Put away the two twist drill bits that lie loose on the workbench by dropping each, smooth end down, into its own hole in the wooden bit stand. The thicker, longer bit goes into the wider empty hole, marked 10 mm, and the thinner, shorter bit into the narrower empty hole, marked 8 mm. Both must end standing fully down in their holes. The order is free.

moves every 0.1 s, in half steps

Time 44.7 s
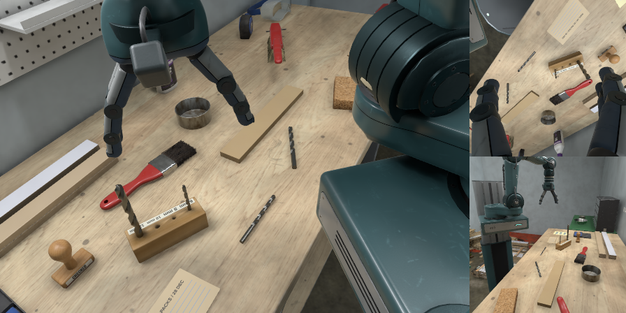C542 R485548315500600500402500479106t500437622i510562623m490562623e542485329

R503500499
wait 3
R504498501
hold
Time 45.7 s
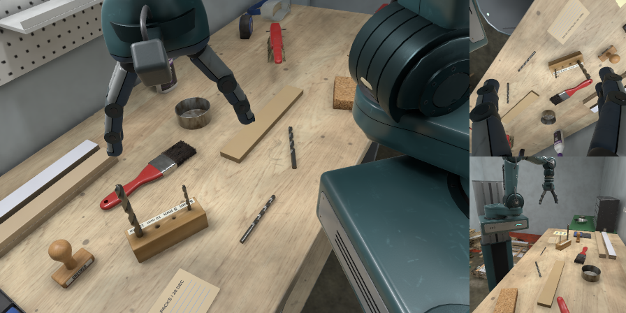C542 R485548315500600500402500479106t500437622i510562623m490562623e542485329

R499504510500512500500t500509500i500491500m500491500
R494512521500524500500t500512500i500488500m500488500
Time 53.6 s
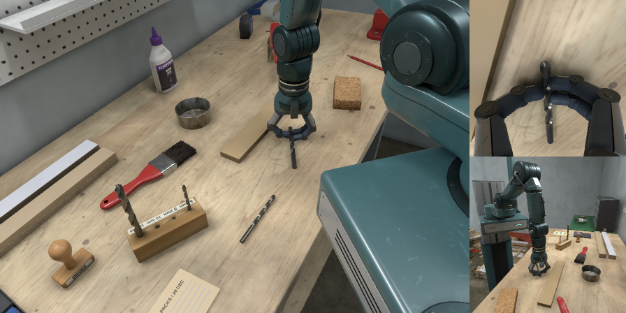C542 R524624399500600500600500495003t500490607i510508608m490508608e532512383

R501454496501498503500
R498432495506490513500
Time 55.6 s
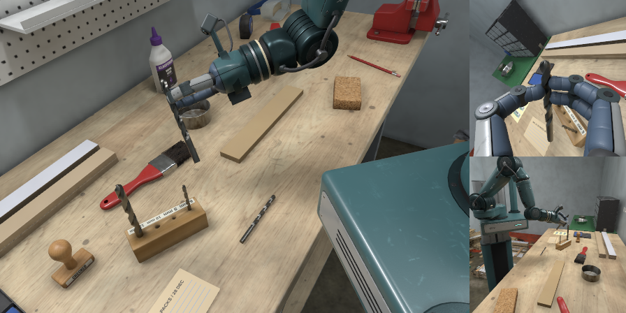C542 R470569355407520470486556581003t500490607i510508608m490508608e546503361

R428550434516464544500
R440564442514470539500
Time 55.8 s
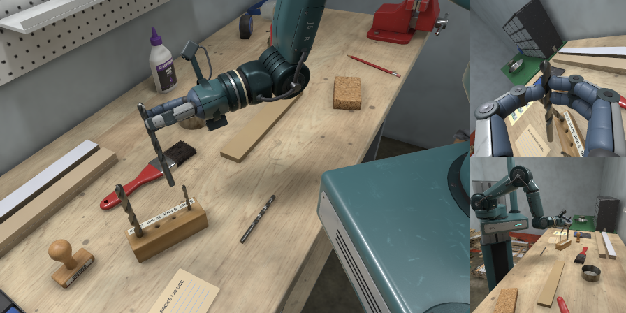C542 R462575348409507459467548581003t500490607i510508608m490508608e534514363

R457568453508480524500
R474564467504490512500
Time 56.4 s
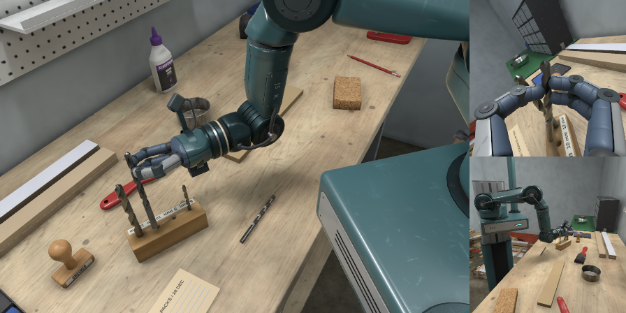C542 R455589342412500453458542580003t500490607i510508608m490508608e522533362

R503498499
hold
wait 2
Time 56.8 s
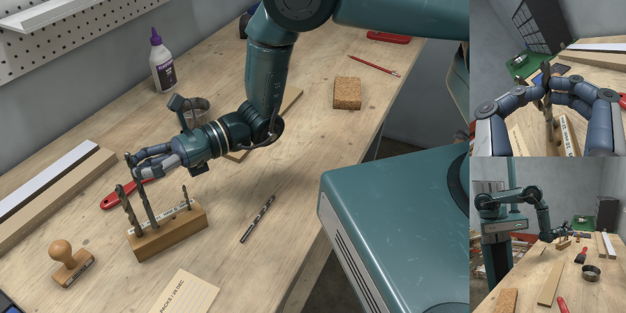C542 R455589341412501453458543580003t500490607i510508608m490508608e521533362

R502502501
R503506503
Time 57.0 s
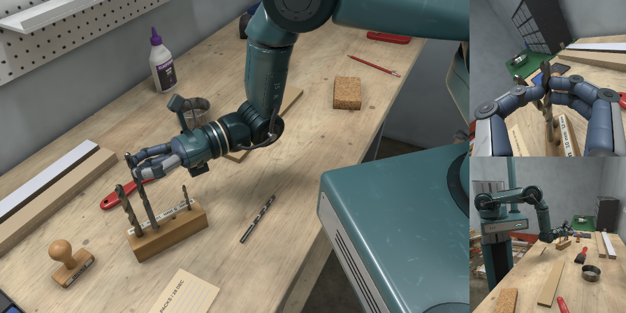C542 R455589342412501453458543580003t500490607i510508608m490508608e521534362

R504506506502498501500
R502504505
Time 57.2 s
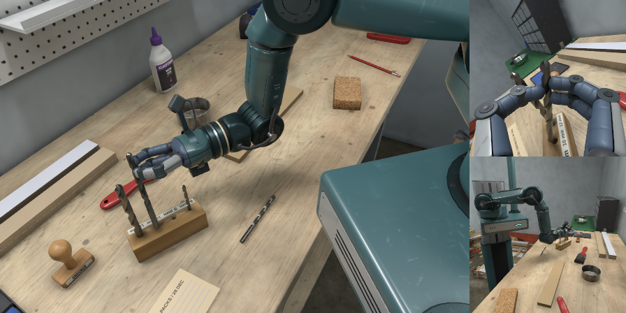C542 R456590343412501453457542580003t500490607i510508608m490508608e522534363

R501504504
R499504504
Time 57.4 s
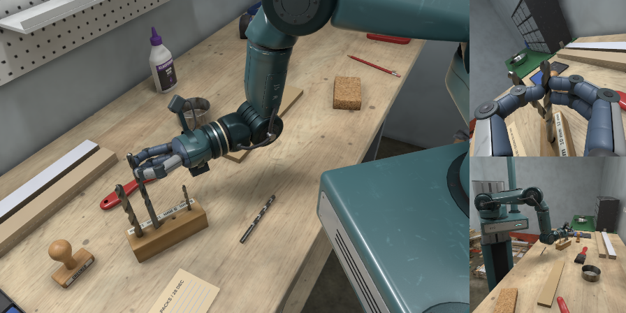C542 R455591343412501453457542580003t500490607i510508608m490508608e521535364

R499504502
R503500497506500502500
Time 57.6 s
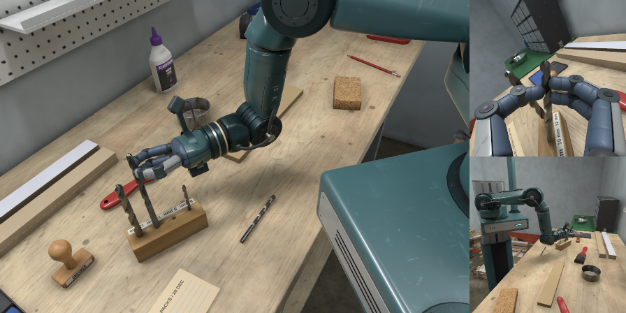C542 R455591344412501453457541580003t500490607i510508608m490508608e521536364

R507496492511500504500
R508494490513502507500e510498491
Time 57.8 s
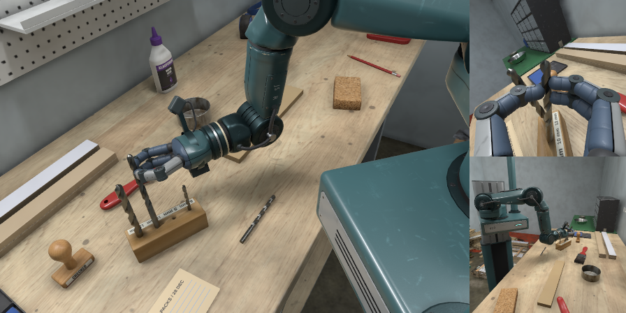C542 R455591343412501453457537582003t500490607i510508608m490508608e522535363

R508496490513500507500
R508496488513500507500
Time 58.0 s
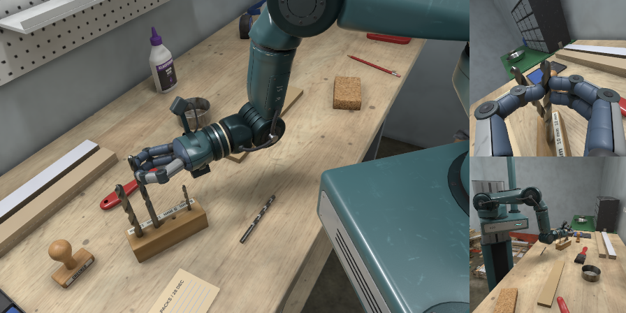C542 R456591342412501453456532584003t500490607i510508608m490508608e523535362

R507496487511500506500
R507496487511500506500
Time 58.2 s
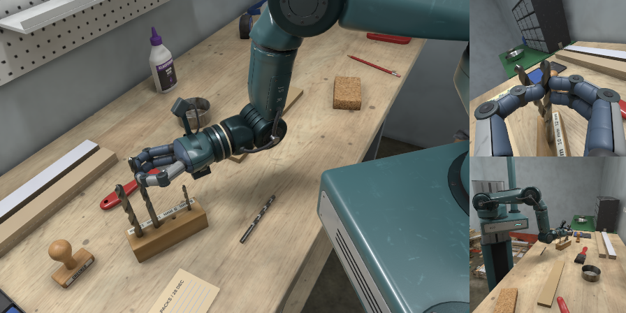C542 R457590340412501453455528585003t500490607i510508608m490508608e523535361

R508498488513500507500
R508498488513500507500
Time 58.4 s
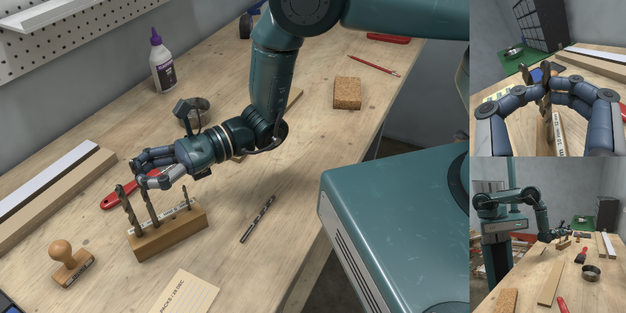C542 R457590339412501453455522586003t500490607i510508608m490508608e523534361

R508498488513500507500
R508500488513500507500
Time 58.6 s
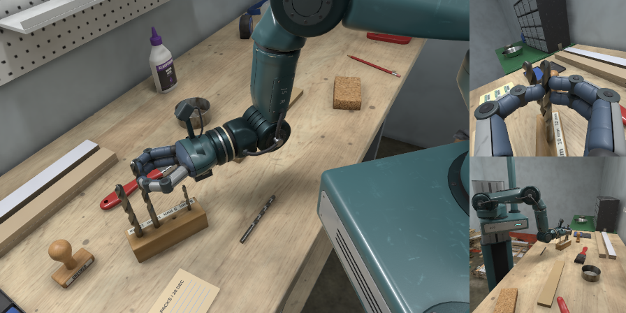C542 R458590338412501453454517587003t500490607i510508608m490508608e523534360

R508500488511500506500
R508500488511500506500
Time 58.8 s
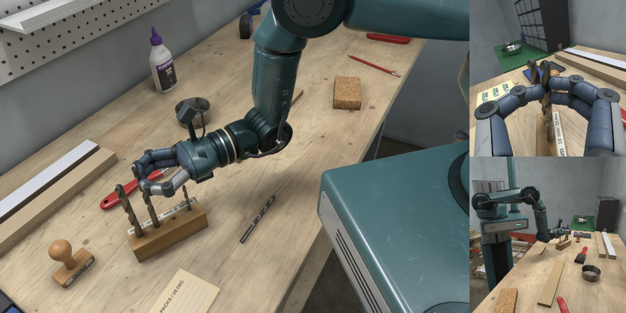C542 R458590337412501453454513588003t500490607i510508608m490508608e524534359

R507500487513500507500
R507500487513500507500
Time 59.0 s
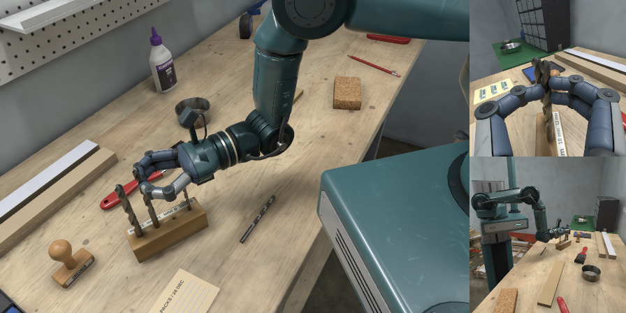C542 R459591336412502453454508588003t500490607i510508608m490508608e524534358

R508500490511500506500
R508500490511500506500
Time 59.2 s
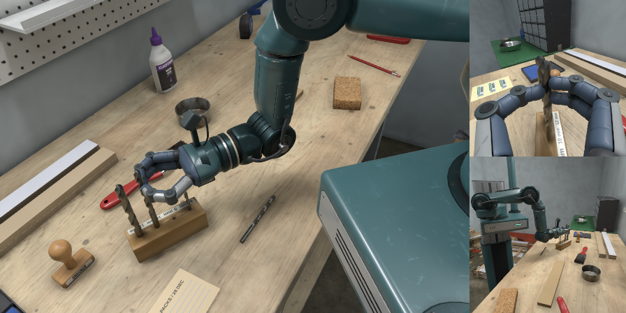C542 R459591335411501454454503589003t500490607i510508608m490508608e524534358

R506504489509500505500
R505508493
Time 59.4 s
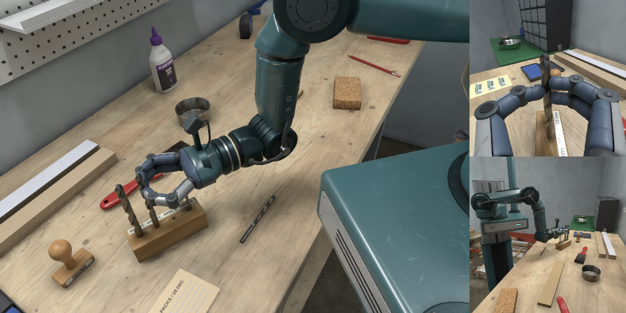C542 R460592334411501454454500589003t500490607i510508608m490508608e524535357

R503508497
R503508499t500509495m500492495
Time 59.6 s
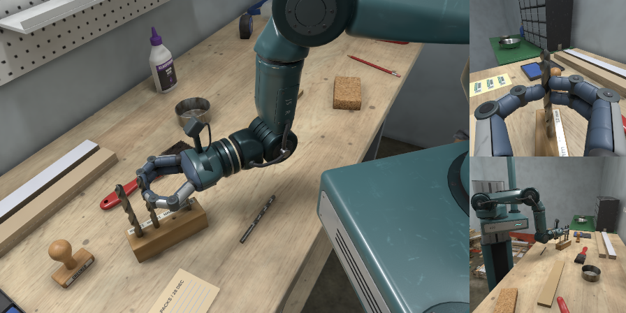C542 R460593334411501454454500589003t500490607i510508608m490508608e523536357

R503510499
hold
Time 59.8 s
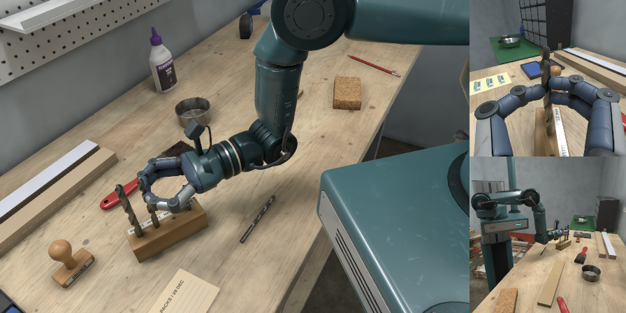C542 R460594334411501454454500589003t500490607i510508608m490508608e523537357

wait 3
Rt500507496i500494497m500493496
Rt500503499i500498499m500497499
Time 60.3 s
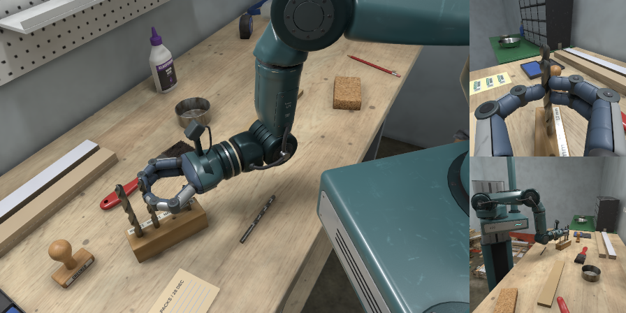C542 R460594334411501454454500589003t500490607i510508608m490508608e523537357

Rt500499500i500501500m500501500
Rt500498500i500502500m500502500
